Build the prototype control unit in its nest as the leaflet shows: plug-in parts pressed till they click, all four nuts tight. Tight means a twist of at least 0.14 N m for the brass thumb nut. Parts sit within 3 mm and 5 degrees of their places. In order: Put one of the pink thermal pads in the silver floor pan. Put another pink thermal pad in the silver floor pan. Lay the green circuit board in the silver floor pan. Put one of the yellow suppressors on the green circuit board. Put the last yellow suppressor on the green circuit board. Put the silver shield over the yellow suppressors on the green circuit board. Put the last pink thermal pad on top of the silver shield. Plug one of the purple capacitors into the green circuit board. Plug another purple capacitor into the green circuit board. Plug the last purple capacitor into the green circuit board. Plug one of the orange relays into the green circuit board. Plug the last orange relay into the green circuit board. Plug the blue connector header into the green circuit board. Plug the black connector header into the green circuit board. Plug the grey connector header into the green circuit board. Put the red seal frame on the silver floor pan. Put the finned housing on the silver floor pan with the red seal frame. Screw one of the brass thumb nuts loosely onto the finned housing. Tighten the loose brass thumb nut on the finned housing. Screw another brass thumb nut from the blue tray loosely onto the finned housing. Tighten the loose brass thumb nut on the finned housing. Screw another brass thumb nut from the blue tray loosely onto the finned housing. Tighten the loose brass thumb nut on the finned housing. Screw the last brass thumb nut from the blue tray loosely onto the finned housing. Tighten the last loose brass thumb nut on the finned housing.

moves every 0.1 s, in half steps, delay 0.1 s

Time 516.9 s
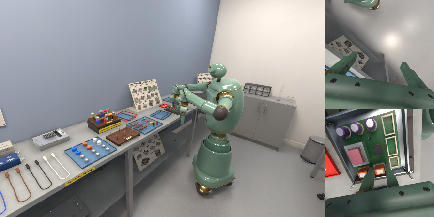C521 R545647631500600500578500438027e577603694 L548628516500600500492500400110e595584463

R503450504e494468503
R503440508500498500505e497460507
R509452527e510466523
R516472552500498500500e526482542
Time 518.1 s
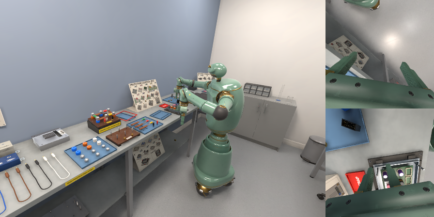C521 R558634676500600500583500445032e613594725 L548628516500600500492500400110e595584463

R536500619500494498500
R535500616502494500500
R531504602
R524508585502496500500
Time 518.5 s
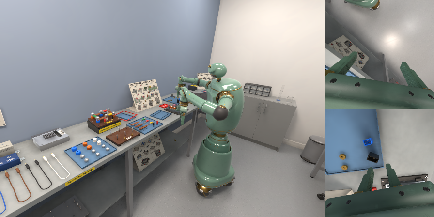C521 R565634701500600500586500449032e632588730 L548628516500600500492500400110e595584463

R514518556
R510528531
R504528511
R500522502
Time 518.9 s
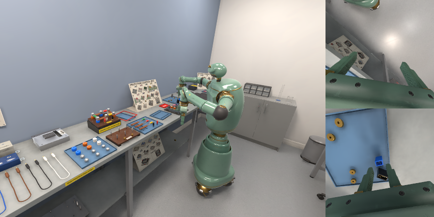C521 R568639711501600500587500450032e637586731 L548628516500600500492500400110e595584463

R500516498
R502508500
R502502500
hold
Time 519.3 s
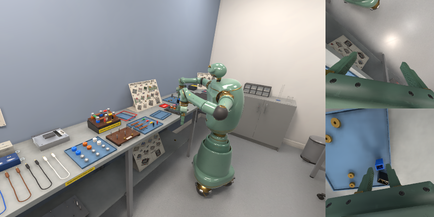C521 R568642711500600500586500450032e637586731 L548628516500600500492500400110e595584463

hold
R500510500
R500520500500498500500
R500524500
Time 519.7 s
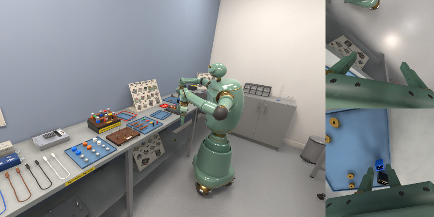C521 R568644711501600501587500450032e637587731 L548628516500600500492500400110e595584463

R500524498
R500518498
R500508500
R500502500
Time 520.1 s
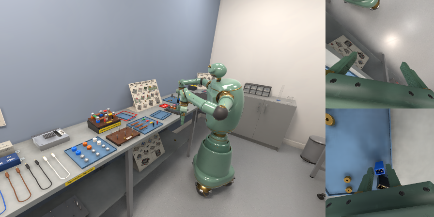C521 R568648711501600501587500451032e637588730 L548628516500600500492500400110e595584463

R502500500
hold
R502498500500500500468
hold
hold
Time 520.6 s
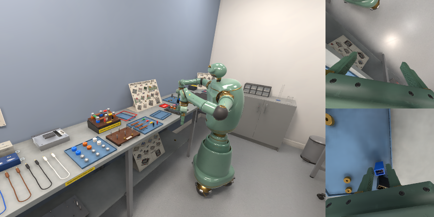C521 R568648711501600500587500451021e637588730 L548628516500600500492500400110e595584463

R500500500
hold
hold
R500482500
R502462500
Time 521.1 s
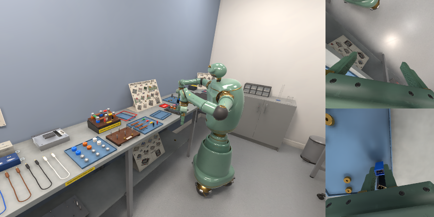C521 R568647711501600500587500451021e637588730 L548628516500600500492500400110e595584463

R502434498500498500500
R501418492500494500500
R497426470500484500500
R492452445500472500500
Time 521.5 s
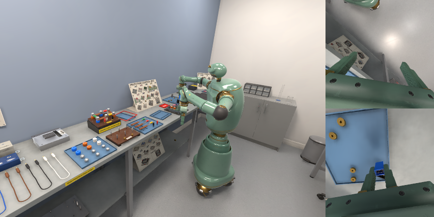C521 R568632708500600500590500455021e636586730 L548628516500600500492500400110e595584463

R486478413500460498500
R482492389500448500500
R480498380500442500500
R479498376498440500500
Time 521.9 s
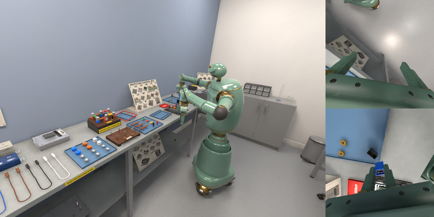C521 R564629687500600501599500490021e620592727 L548628516500600500492500400110e595584463

R481500375498440500500
R481500375500440500500
R480498378500440500500e397504439
R481498375498440500500e402500430
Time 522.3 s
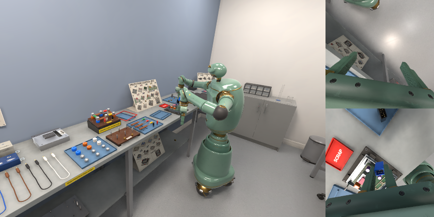C521 R559629660500600501594499534021e598596716 L548628516500600500492500400110e595584463

R481498375498440500500e407494424
R482500379498442500500e416496418
R483504393498450500500e430508417
R486510411498458500500
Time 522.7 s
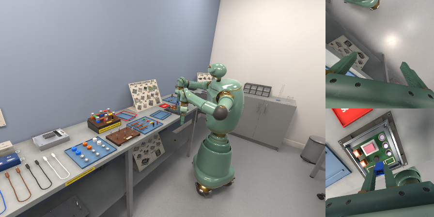C521 R555630635501600501571499570021e579595699 L548628516500600500492500400110e595584463

R492522445498472500500
R495530472498486500500
R498532490
R500528498
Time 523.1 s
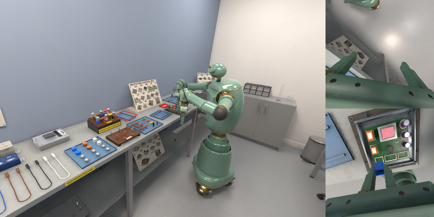C521 R553635627501600500561499579021e575601692 L548628516500600500492500400110e595584463

R500518500
R500508502
hold
hold
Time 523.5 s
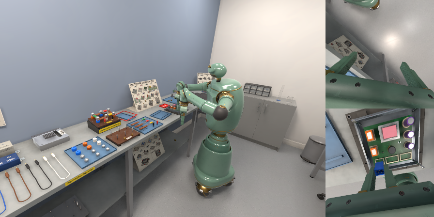C521 R553638627501600500561500579021e576603692 L548628516500600500492500400110e595584463

hold
R500502500
R500506500
R502512500
R502516500498500500500
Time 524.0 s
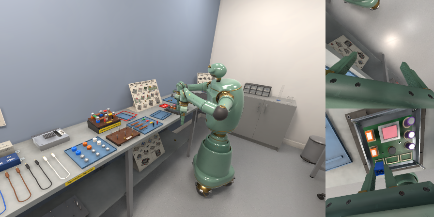C521 R553640627501600500561500579021e576605692 L548628516500600500492500400110e595584463

R500520500
R500520502
R502516500e506520497
R500516500e505520495
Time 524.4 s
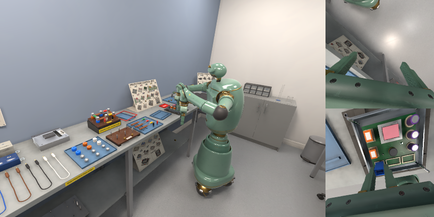C521 R553643627501600499561500579021e578609692 L548628516500600500492500400110e595584463

R500510500
hold
R500508500
R500504500
R500500500
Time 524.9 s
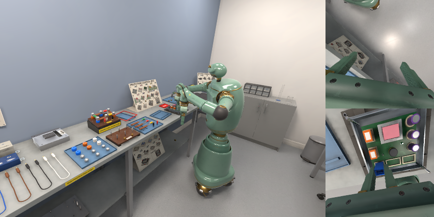C521 R553643627501600499561500579021e578609691 L548628516500600500492500400110e595584463

R500496500
hold
R502496500
hold
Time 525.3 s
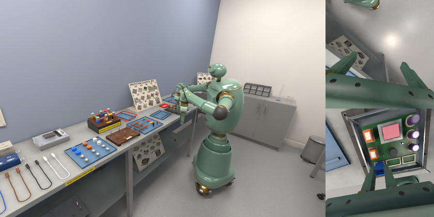C521 R553643627501600499561500579021e578609692 L548628516500600500492500400110e595584463

hold
R500500500
R500500500502500500514
R500500500502500500506
R502500500500500500500
hold
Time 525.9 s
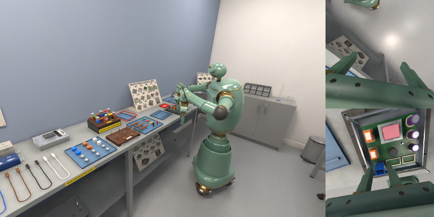C521 R553643627501600500562500579027e578608691 L548628516500600500492500400110e595584463

hold
R500490500
R500478502
R503464504
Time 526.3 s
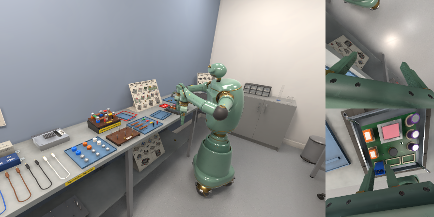C521 R553642627501600499561500579027e577606692 L548628516500600500492500400110e595584463

R504458509500502500503
R504466532500506500500
R506482558500510500496e529488546
R510492588500516500500e551498568
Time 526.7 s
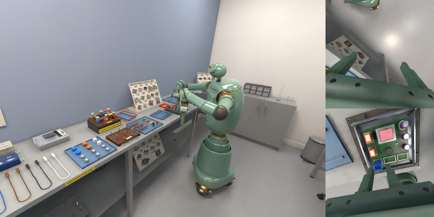C521 R554635631501600499564500577028e579601698 L548628516500600500492500400110e595584463

R512498612500522500500e570498581
R514500623502524500500e584496584
R515500625502524500500
R513500626502524500500
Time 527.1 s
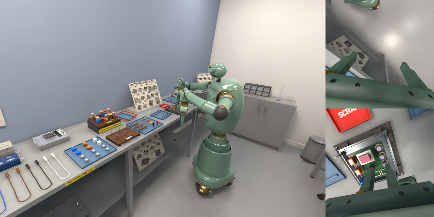C521 R556634655500600499575500566026e597600715 L548628516500600500492500400110e595584463

R513500628502524500500
R513500628502524500500
R514500623502524500500
R512502612502522500500
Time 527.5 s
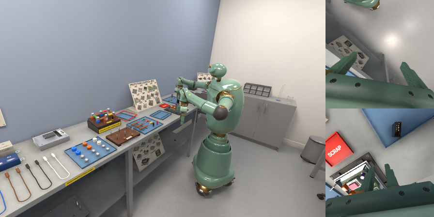C521 R559634682500600500586500551026e617596726 L548628516500600500492500400110e595584463

R511506592502518500500
R507518562502512500500
R504528534
R501530514500502500500
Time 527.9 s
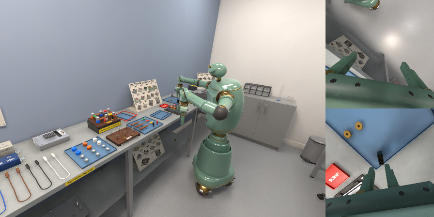C521 R561637699501600500591499541026e626594729 L548628516500600500492500400110e595584463

R501526504
R502516500
R502508500
hold
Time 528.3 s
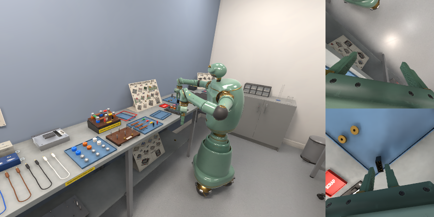C521 R562642700501600500591499541026e627595729 L548628516500600500492500400110e595584463

hold
hold
R500508498500502502500
R500518498
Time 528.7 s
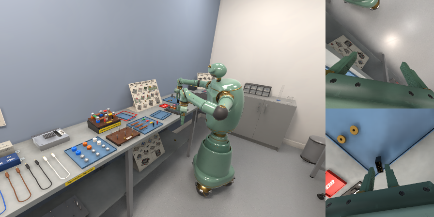C521 R561643700500600500592500540026e627595729 L548628516500600500492500400110e595584463

R500526498500502500500
R500526498500502500500
R502518500
R502508500
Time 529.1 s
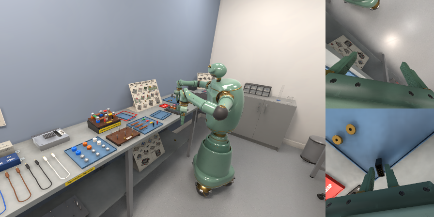C521 R561648700500600500592500539026e627596728 L548628516500600500492500400110e595584463

hold
R500500500
R500500500500500500474
hold
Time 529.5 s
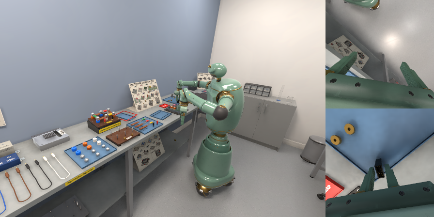C521 R561648700500600500592500539015e627596728 L548628516500600500492500400110e595584463

hold
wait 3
R502480500
R502458500
R501430496500502500500
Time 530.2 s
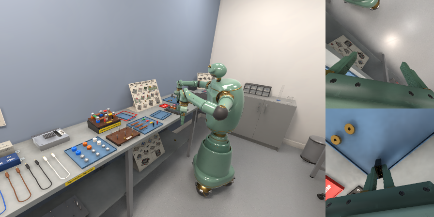C521 R561646700500600500592500539015e627595729 L548628516500600500492500400110e595584463

R502414487500506500500
R501428461500518500500
R500456431500530500500
R498480401500544498500
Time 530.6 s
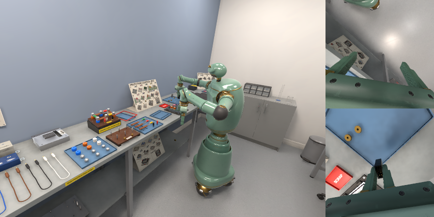C521 R561631694499600501595501530015e622593728 L548628516500600500492500400110e595584463

R498492378500556498500
R498498368500562500500
R498500366500562500500
R498500366498562500500e400490441
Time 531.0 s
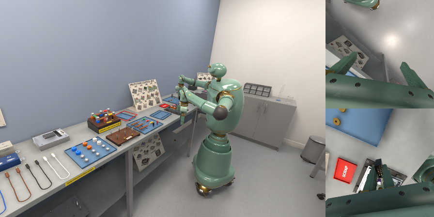C521 R560629669500600502599500489015e602592720 L548628516500600500492500400110e595584463

R499500370498560500500e402486430
R498502378498556500500e411482427
R499504394500548500500e426482430
R500518425498534500500
